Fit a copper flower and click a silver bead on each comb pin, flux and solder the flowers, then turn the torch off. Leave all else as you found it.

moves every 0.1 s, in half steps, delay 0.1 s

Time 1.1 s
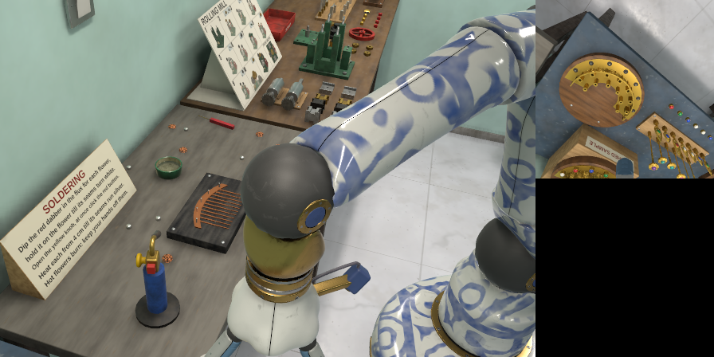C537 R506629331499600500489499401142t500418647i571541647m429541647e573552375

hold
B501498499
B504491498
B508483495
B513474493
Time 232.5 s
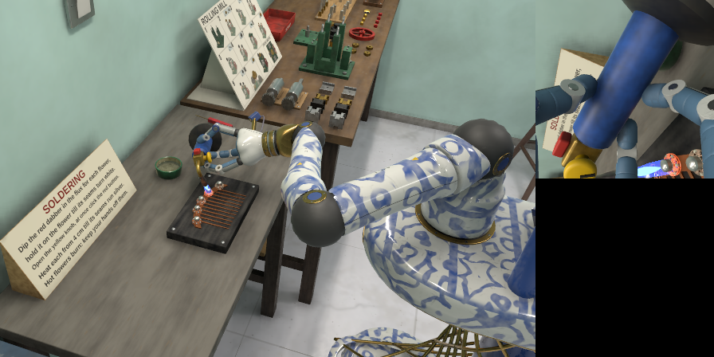C537 R472683507407533516529593478037t500467646i518514644m481514645e529650416

hold
hold
hold
hold
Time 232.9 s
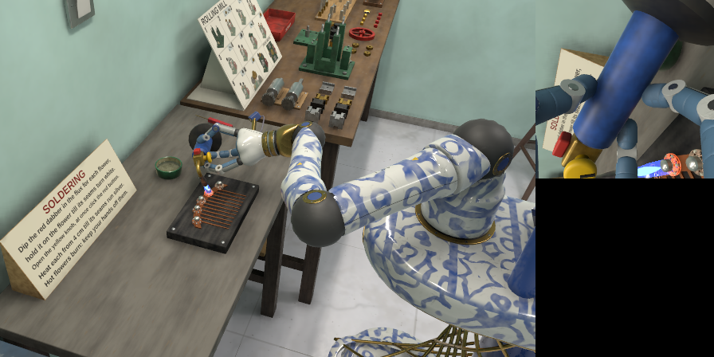C537 R472683507407533516529593478037t500467646i518514644m481514645e529650416

hold
hold
hold
hold
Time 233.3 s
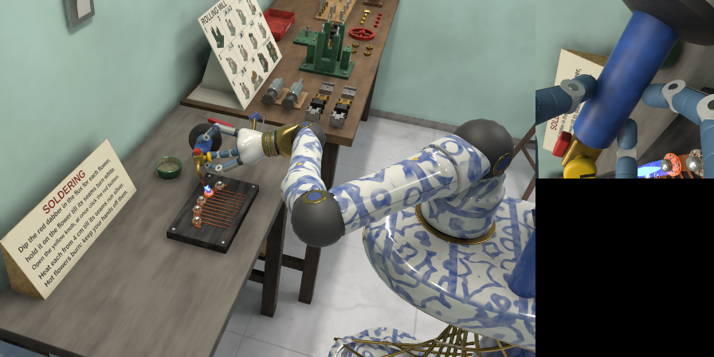C537 R472683507407533516529593478037t500467646i518514644m481514645e529650416

hold
hold
hold
hold
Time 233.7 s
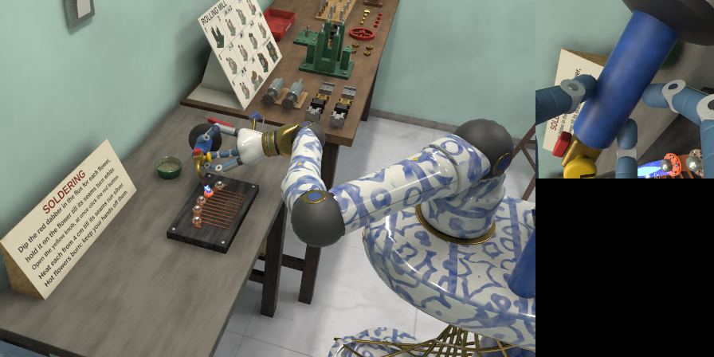C537 R472683507407533516529593478037t500467646i518514644m481514645e529650416

hold
R503498503
R513498515
R524498527
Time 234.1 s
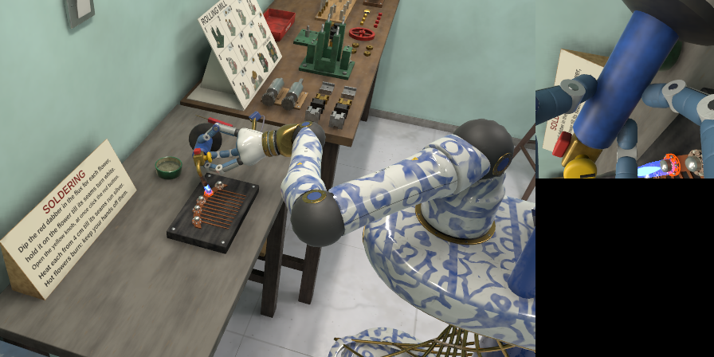C537 R473683508407533516529593478037t500467646i518514644m481514645e529651417

R530498533
R525496531
R515496519
hold
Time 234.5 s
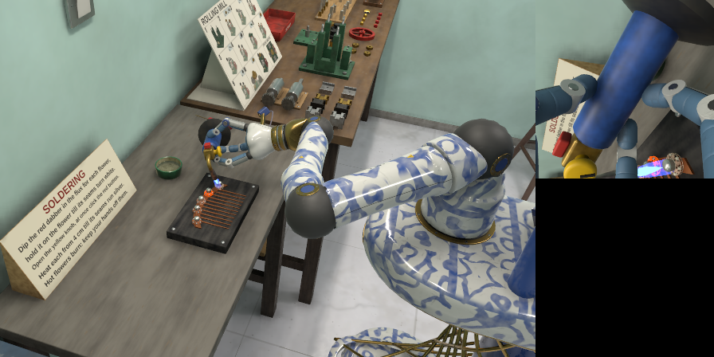C537 R478683514407533516529593478037t500467646i518514644m481514645e527652423

hold
hold
hold
hold
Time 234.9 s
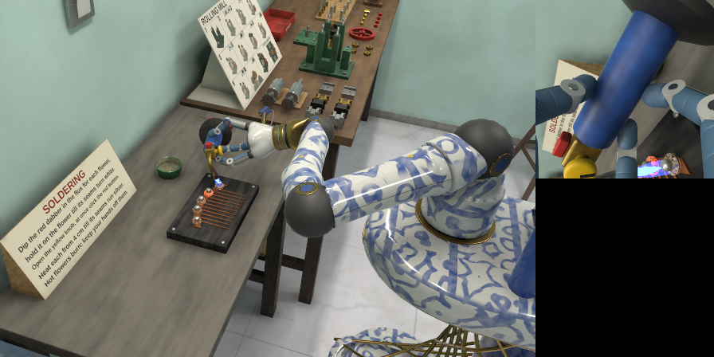C537 R478683514407533516529593478037t500467646i518514644m481514645e527652423

hold
hold
hold
hold
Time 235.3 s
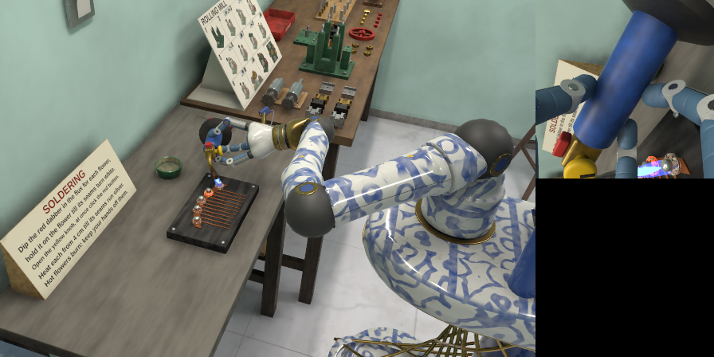C537 R478683514407533516529593478037t500467646i518514644m481514645e527652423

hold
hold
hold
hold
